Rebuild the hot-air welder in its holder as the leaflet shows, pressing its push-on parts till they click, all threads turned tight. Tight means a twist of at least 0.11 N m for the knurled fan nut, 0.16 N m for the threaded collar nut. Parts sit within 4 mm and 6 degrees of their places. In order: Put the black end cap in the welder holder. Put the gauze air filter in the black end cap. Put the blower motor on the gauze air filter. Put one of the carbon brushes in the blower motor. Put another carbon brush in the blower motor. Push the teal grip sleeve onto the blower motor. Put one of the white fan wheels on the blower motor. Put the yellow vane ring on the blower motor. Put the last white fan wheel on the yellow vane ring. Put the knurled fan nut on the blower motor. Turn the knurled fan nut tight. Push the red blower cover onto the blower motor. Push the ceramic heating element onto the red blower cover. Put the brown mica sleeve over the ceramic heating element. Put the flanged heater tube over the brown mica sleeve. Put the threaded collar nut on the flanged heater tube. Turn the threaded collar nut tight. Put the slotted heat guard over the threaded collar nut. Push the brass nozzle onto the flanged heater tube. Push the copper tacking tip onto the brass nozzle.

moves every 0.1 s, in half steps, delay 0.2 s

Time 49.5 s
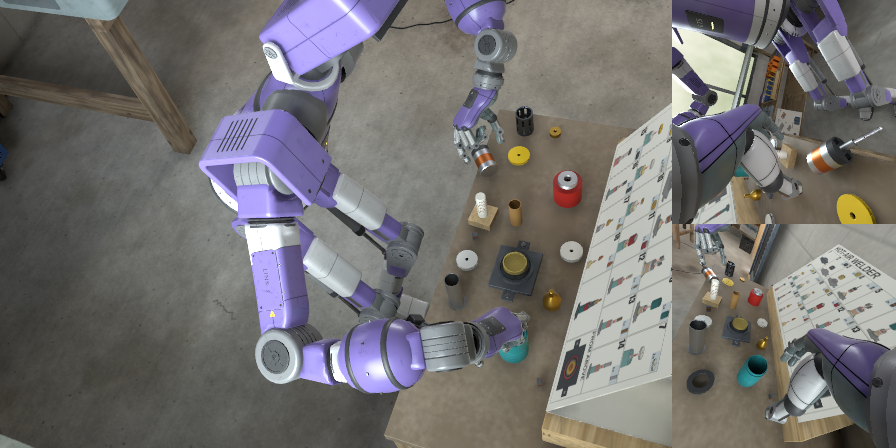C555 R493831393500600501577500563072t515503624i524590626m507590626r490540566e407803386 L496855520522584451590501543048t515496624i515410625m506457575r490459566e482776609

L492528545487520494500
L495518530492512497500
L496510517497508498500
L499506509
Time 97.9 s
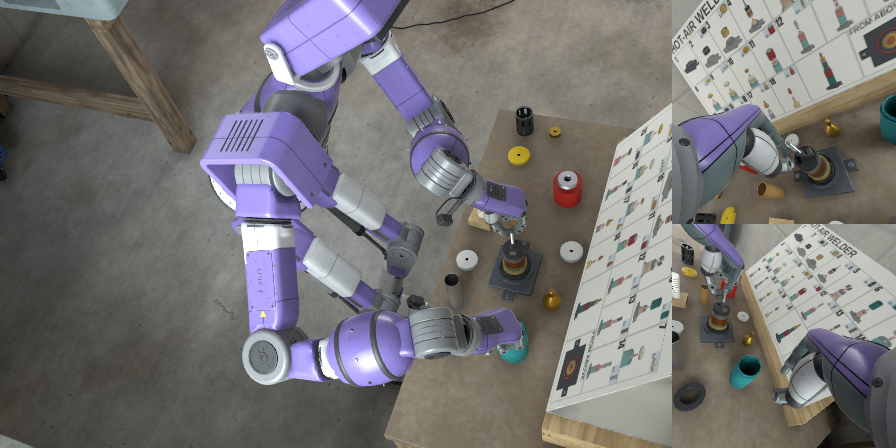C555 R494831393500600500591500541013t515527624i515567626m506543574r490540566e402802385 L506841456503600500400503508001t515464624i516443625m506455562r490457556e472832523

hold
hold
L500500500
hold
hold
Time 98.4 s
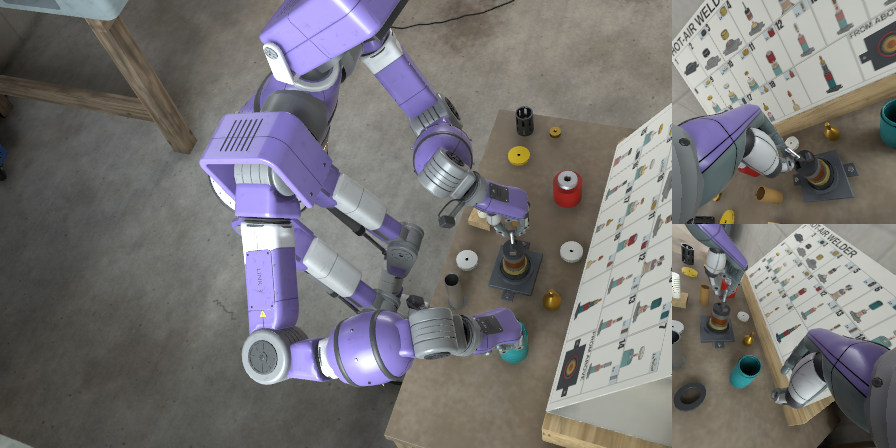C555 R494831393500600500591500541013t515527624i515567626m506543574r490540566e402802385 L506841456503600500400503508001t515464624i516443625m506455562r490457556e474831523

hold
L502510501
L503520502501500503500
L503522502
L502518501
L500514500
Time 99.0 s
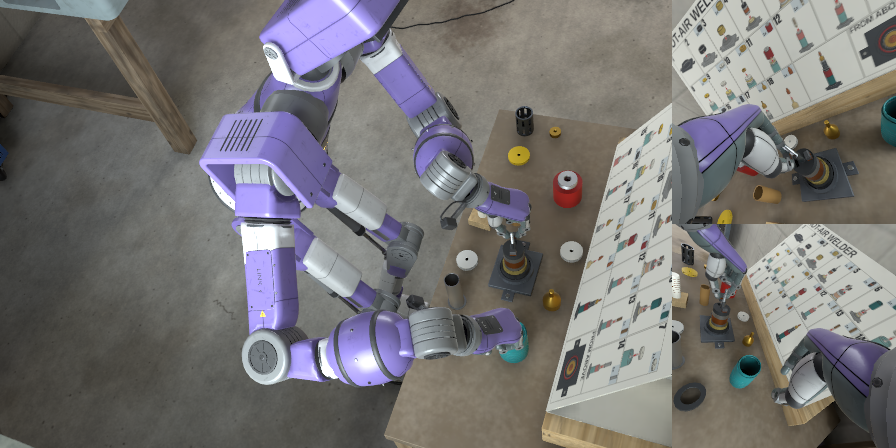C555 R494831393500600500591500541013t515527624i515567626m506543574r490540566e402802385 L507844456502600500400502508001t515464624i516443625m506455562r490457556e473832524

L498510499
hold
L500502500
Lt503486496
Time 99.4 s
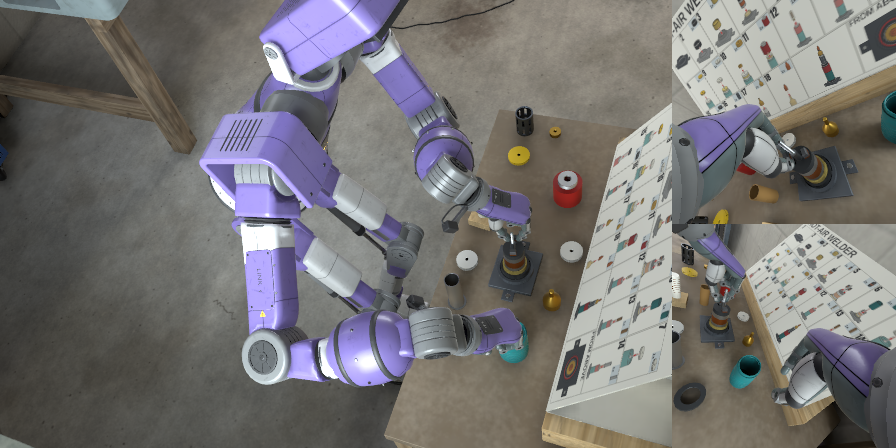C555 R494831393500600500591500541013t515527624i515567626m506543574r490540566e402802385 L507846456502600500400502508001t515464624i516443625m506455562r490457556e472832525

hold
hold
L500498500
L500494500
